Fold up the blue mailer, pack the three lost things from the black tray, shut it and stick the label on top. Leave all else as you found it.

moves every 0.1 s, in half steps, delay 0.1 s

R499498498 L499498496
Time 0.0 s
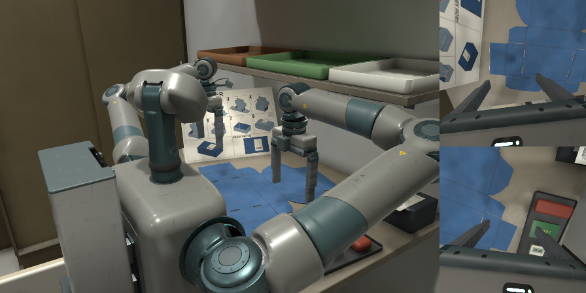C520 R545616475500600500551500414128e595561408 L485606556500600500550500413128e405565564

B496503500
B485510499
B472519497
L489496498 B463527496
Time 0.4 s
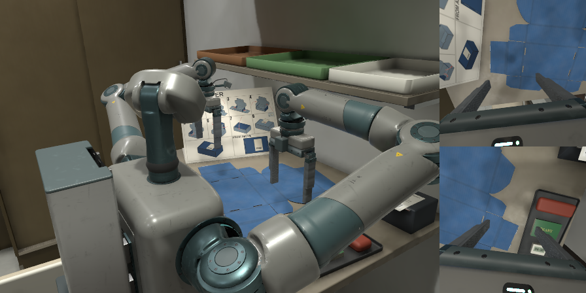C520 R542617475499600500550500414128e592561408 L482607556499600500550501413128e402565565

B459530496
B461528497
R506502498 B469521498
B482512498
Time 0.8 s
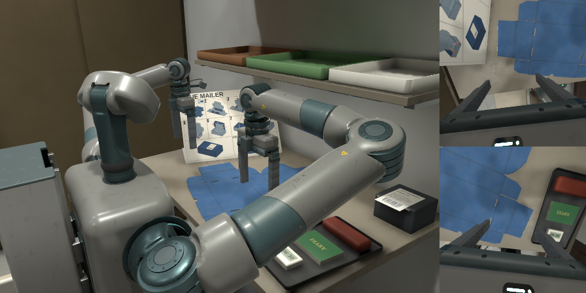C520 R517616477501600500550499413128e568561408 L459606558500600500549500413128e380565567

hold
hold
B501500500
B498502500
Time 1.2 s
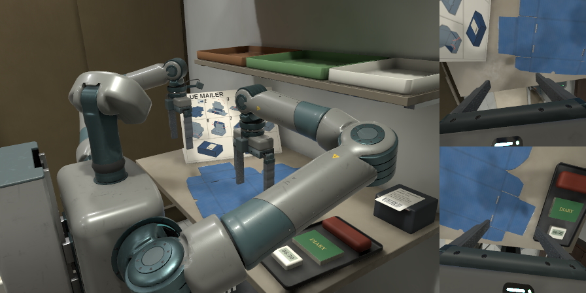C520 R519617476500600500549500413128e566561408 L460606558499600500549501413128e379565568

B496503500
B495503500
B494504500
B494504499
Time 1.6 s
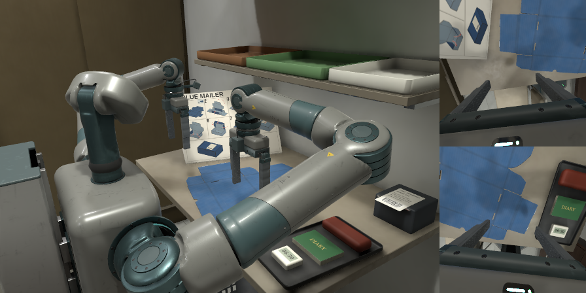C520 R515616477500600500549500413128e564561408 L456606558500600500549500413128e377565568

B494504499
B494504499
B493505500
B492506500
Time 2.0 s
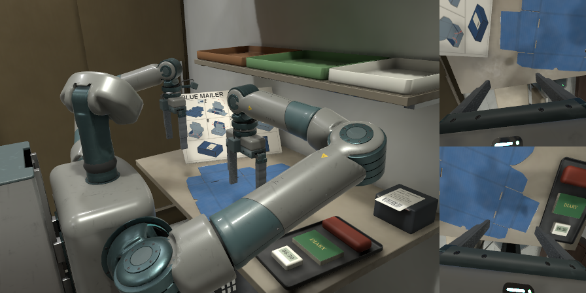C520 R512616477500600500549500413128e561561408 L454606559499600500549500413128e374565568

B492506499
B492506499
B491506499
B491506499
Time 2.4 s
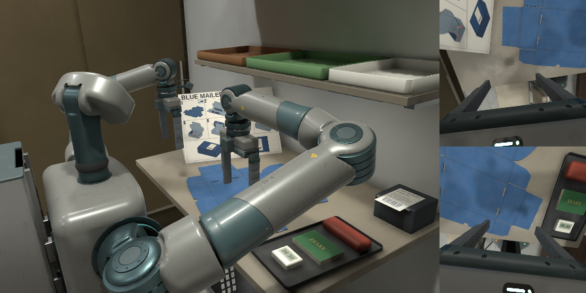C520 R508616477500600500549500413128e557561409 L450606559500600500548500412128e370565569

B491506499
B492506500
B492506499
B492506499
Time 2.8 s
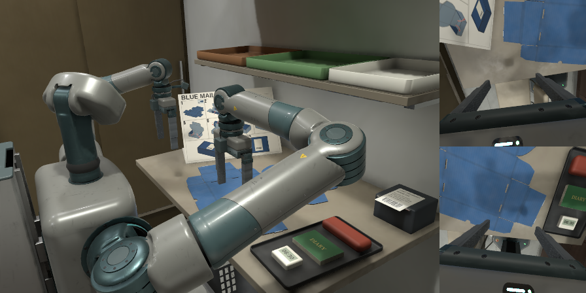C520 R503616477500600500549500413128e552561409 L445606559500600500548500412128e366565569

B491506499
B492505500
B493505500
B493505499
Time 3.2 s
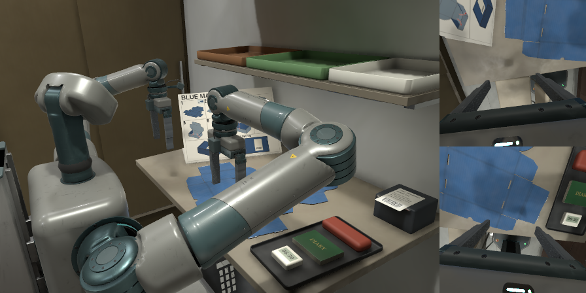C520 R499616478500600500549500413128e548561409 L441606560500600500548500412128e362565570

B494505499
B495504499
B495503500
B495503500
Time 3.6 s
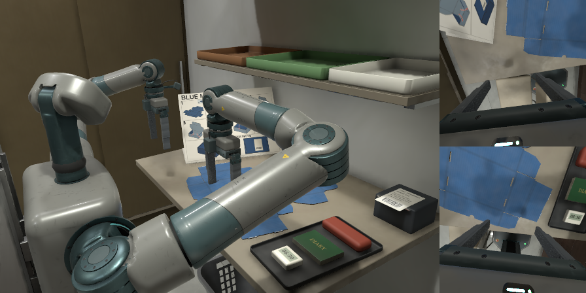C520 R496616478500600500548500412128e545561409 L439606560500600500548500412128e359565571

B496502500
B498502499
B499501500
hold
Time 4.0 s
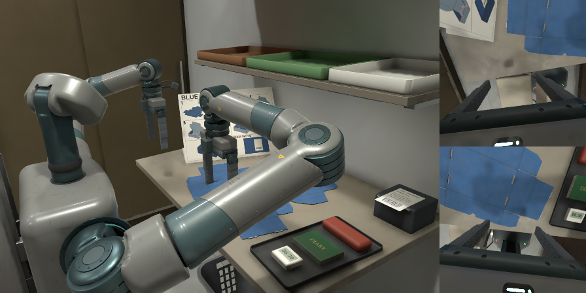C520 R495616478500600500548500412128e543561409 L437606560500600500548500412128e357565571

hold
hold
B499501500
hold
B498501499
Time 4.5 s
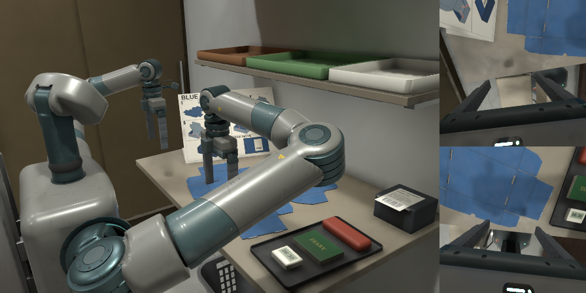C520 R495616478500600500548500412128e542561409 L437606560499600500548500412128e357565571

hold
B498501500
B498502500
B497502500
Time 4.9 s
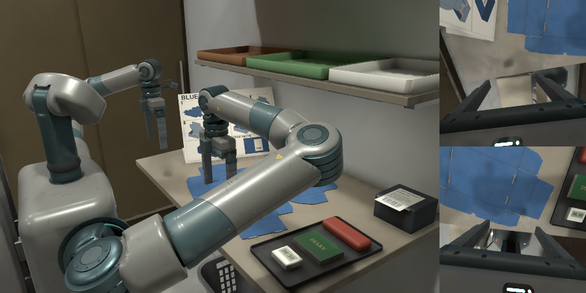C520 R494616478500600500548500412128e542561409 L436606560500600500548500412128e356565571

B497502500
B497502500
B497502499
B497502500
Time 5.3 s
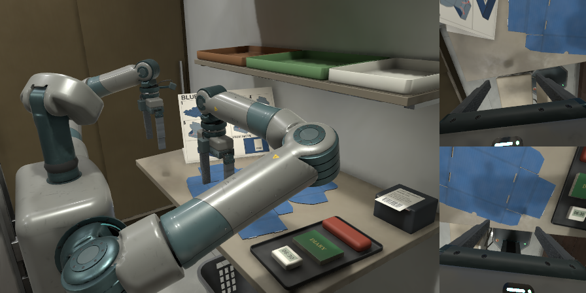C520 R492616478500600500548500412128e540561409 L434606560500600500548500412128e354565571

B497502500
B497503500
B496503499
B496503499
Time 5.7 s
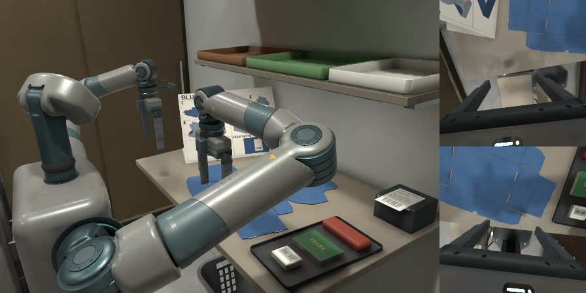C520 R490616478500600500548500412128e538561409 L433606561500600500548500412128e353565571

B496503500
B496503500
B495503500
B501499500
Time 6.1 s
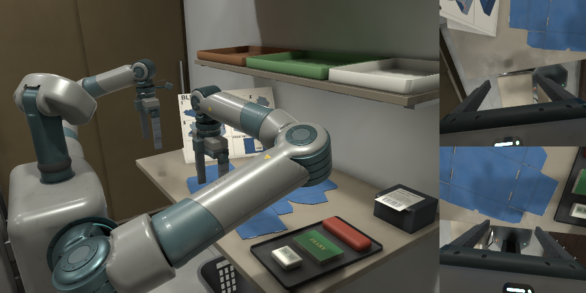C520 R488616478500600500548500412128e536561409 L431606561500600500547500412128e351565572

hold
hold
hold
hold
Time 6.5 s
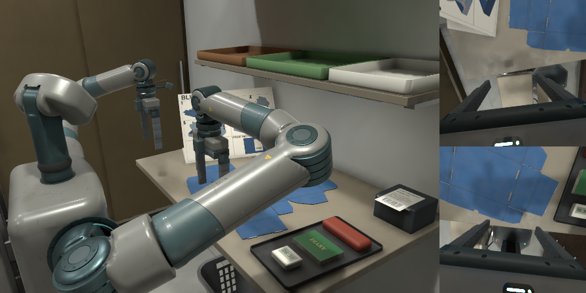C520 R490616478500600500548500412128e537561409 L432606561499600500548500412128e352565571

hold
hold
hold
hold
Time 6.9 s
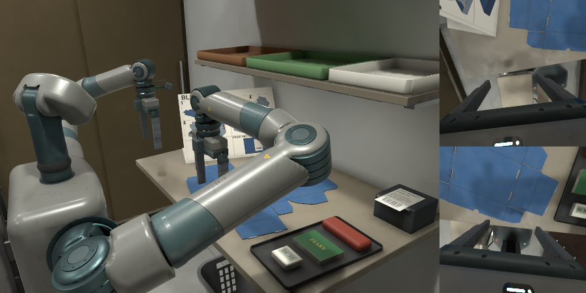C520 R489616478500600500548500412128e537561409 L431606561500600500548500412128e351565571

hold
hold
hold
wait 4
B502499500
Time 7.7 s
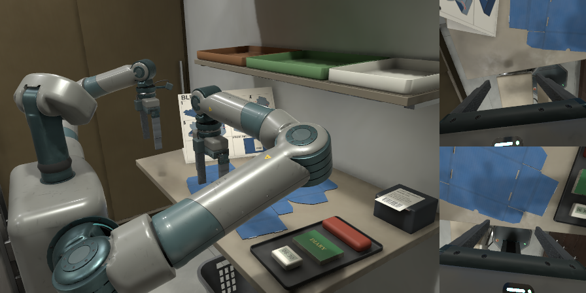C520 R489616478500600500548500412128e537561409 L431606561500600500547500412128e352565571

B504497500
B505497501
B503498501
B499501499
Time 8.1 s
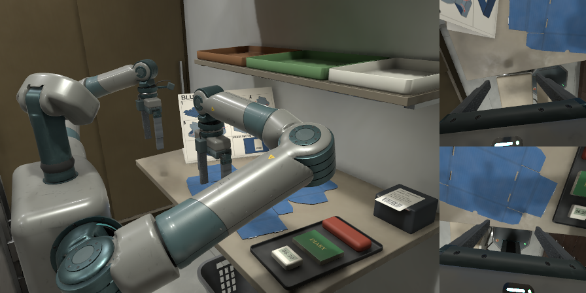C520 R491616478500600500548500412128e538561409 L433606561499600500548500412128e353565571

R495492498 L495492498
R495484498e499488503 L495484498e503486501
R499476498e501478502 L499474498e503476501
R503468497e501470502 L503466497e503464501
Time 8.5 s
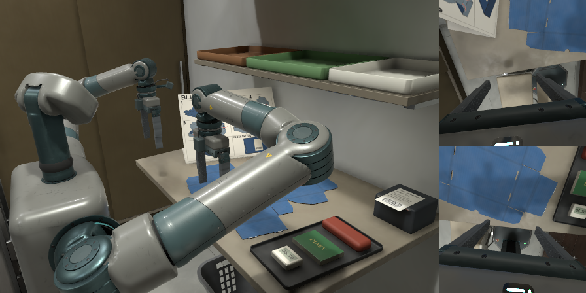C520 R490615478500600500548500412128e538560409 L432605561500600500547500412128e353565571

R500458496e501462502 L500458496e503458501
R498448496e499452503 L498448496e500450500
R497440497e499446503 L497440497e502444499
R499432498e497442503 L498432496e504438498
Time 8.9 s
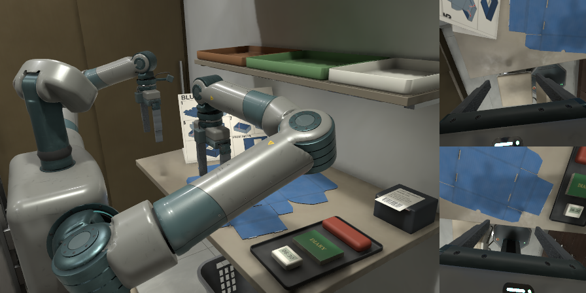C520 R490608478500600500548500412128e538554409 L433598561500600500547500412128e353559571

R499434498e499442503 L501432497e504440500
R501434497e499442503 L501434497e504440500
R498440496e499444503 L499440498e503442501
R498442496e499446503 L498442496e500444500
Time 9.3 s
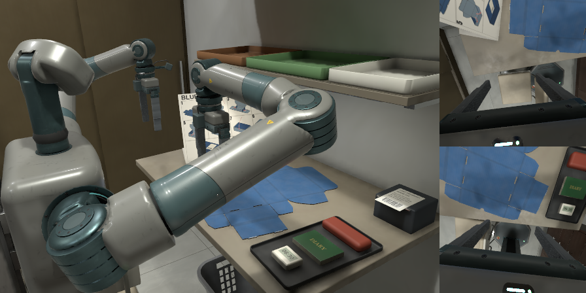C520 R490598478500600500548500412128e537545409 L433588561500600500547500412128e353549571

R498446496e501448502 L498444496e500446500
R499444498e501448502 L498444496e503446501
R499442498e501446502 L498442496e503444501
R499440498e499444503 L498440496e503442501
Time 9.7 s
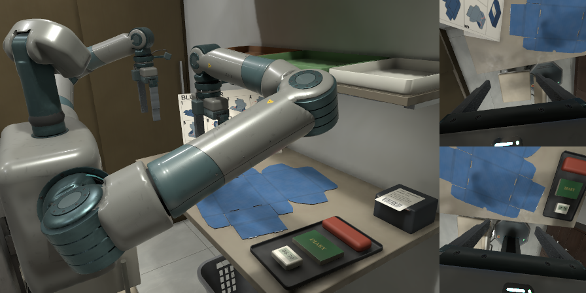C520 R490587478500600500548500412128e537533409 L433578561500600500547500412128e353538571

R498442496e499446503 L498440496e502442499
R498444496e499448503 L499442498e502444499
R498446496e501450502 L499444498e503446501
R498446496e501448502 L499446498e503446501
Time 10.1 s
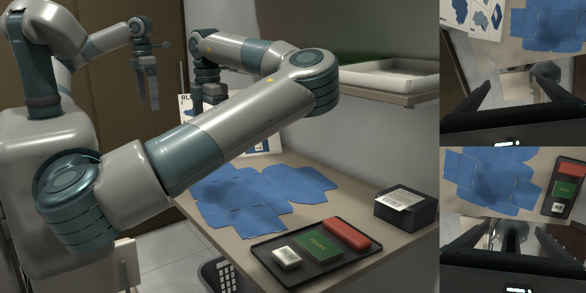C520 R490580478500600500548500412128e537526409 L433570561500600500547500412128e353531571

R499442498e501446502 L498442496e503444501
R498442496e501446502 L498442496e503444501
R498440496e499444503 L498438496e503442501
R498442496e501446502 L498442496e503442501
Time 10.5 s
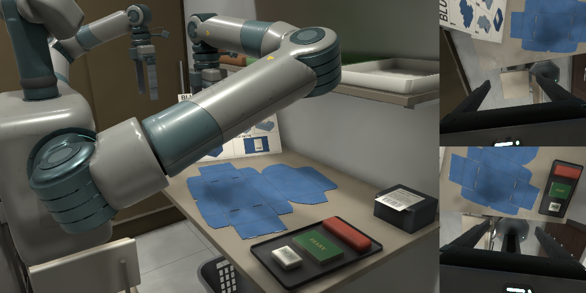C520 R490571478500600500548500412128e537517409 L433561561500600500547500412128e353522571

R500440496e499444503 L498440496e502440499
R501442497e501446502 L498442496e502442499
R498444496e501448502 L500444496e503444501
R498444496e499448503 L500442496e503444501
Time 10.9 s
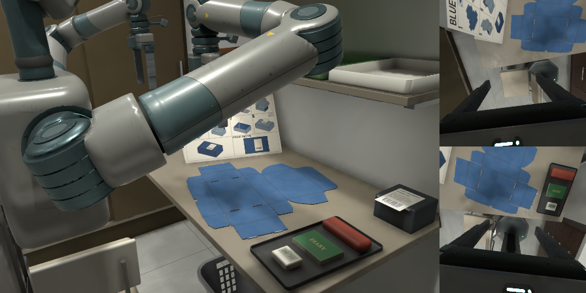C520 R490561478500600500548500412128e537508409 L433552561500600500547500412128e353513571

R498446496e499450503 L498444496e503446501
R498448496e499450503 L498446496e503448501
R498446496e499450503 L498446496e503448501
R498446496e499450503 L498446496e503448501
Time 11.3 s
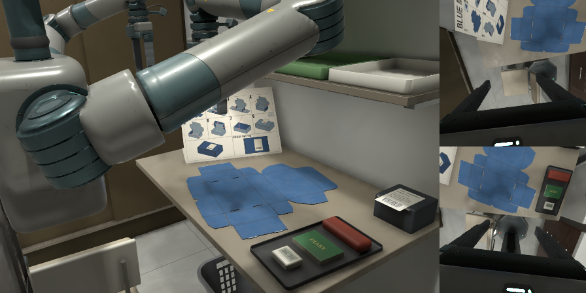C520 R490553478500600500548500412128e537500409 L433543561500600500547500412128e353504571

R499444498e499450503 L498446496e503446501
R499446498e502450504 L498446496e503446501
R498444496e502448504 L498442496e503444501
R498442496e501446502 L498440496e503442501
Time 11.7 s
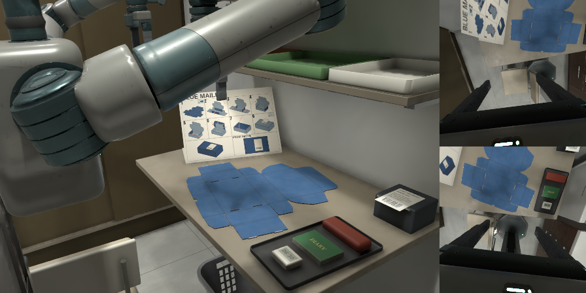C520 R490543478500600500548500412128e537489409 L433534561500600500547500412128e353493571

R498440496e501446502 L498440496e503442501
R500440496e499444503 L498440496e502440499
R500444496e501446502 L498442496e503442501
R498450496e502450504 L500448496e501446502
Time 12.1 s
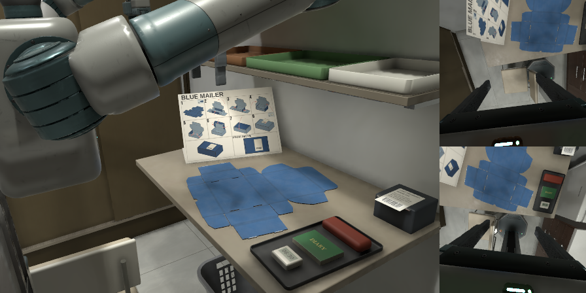C520 R490534478500600500548500412128e537480409 L433524561500600500547500412128e353484571

R498458496e502456504 L500458496e501452502
R498468496e502468504 L498468496e501464502
R498478496e501480502 L498478496e501476502
hold
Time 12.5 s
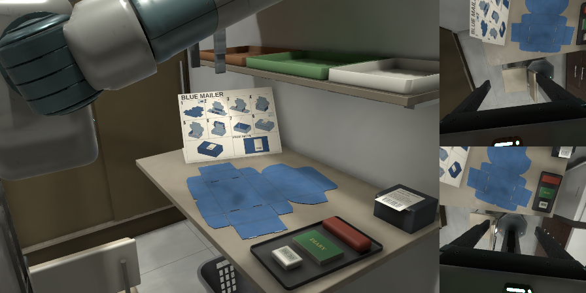C520 R490529478500600500548500412128e538474409 L433519561500600500547500412128e353478571

hold
hold
R498498494501502502460 L500498496500500500460
R486506486499512509460 L501510493501502502460
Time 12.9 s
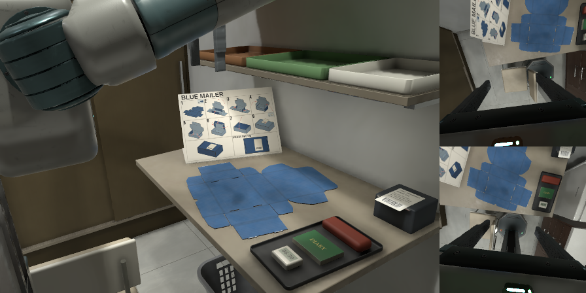C520 R490528478500600500548500412128e538473409 L433518561500600500547500412127e353477571

R471516477499526520460 L504528488501506502460e513518510
R452528472495548535460 L509552485502510504460e519532516
R439534471492568549460 L514574486502512506460e525542520
R427532475488582561460 L519588488502514506460e527540519
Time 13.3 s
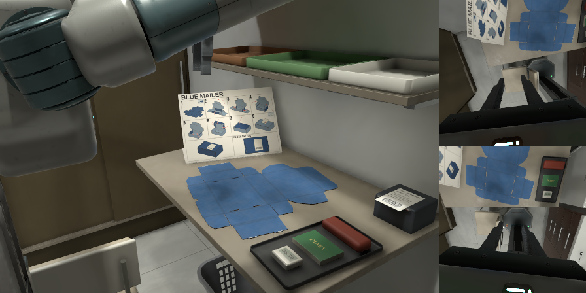C520 R485531476488599500532504405042e540476407 L434524560498600501544501410034e354479573

R423524486485592569460 L520592490500514506467
R422508499481596575486 L522588491500514506500
R423494512478596580500e532586435 L523584493500512506500
R431478526475594583500 L527578498500510506500
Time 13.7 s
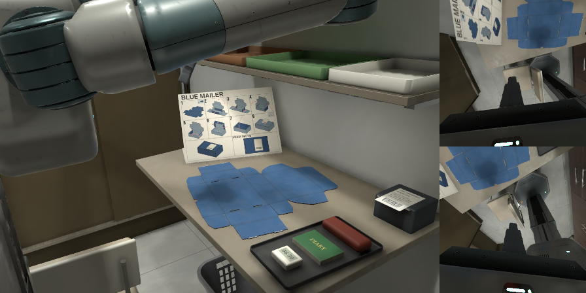C520 R473535474453588507481498402000e546488398 L437539559494600501537503407000e358485575

R444468538472590585500 L530574501500510504500
R460456551469588588500 L536570505500508504500
R476450559467584589500 L539568506502506504500
R495446567466582592500 L542566509501506502500e557508512
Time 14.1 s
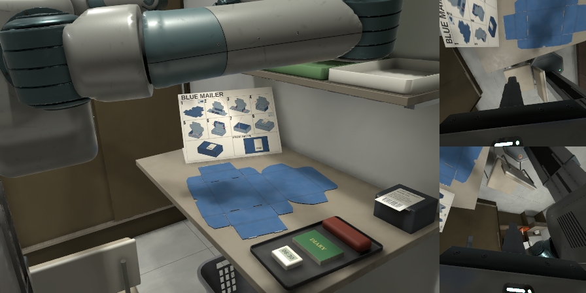C520 R464529482424557530442460429000e551504386 L443553559490600502532505405000e367485577

R513446570464578592500 L545566510501504502500
R534448573463576595500 L549566510501504502500
R553454573461572596500 L552566511
R573464574459570596500 L554566511500504500500e567520510
